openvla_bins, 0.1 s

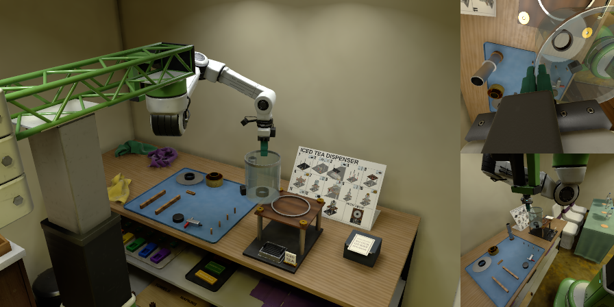R 146 -4 1710, 2 91 42, -16 41 -90, 6. Base. Camera 1073, -2 -91 -42

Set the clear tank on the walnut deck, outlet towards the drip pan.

139 133 118 127 97 114 0 128 128 128
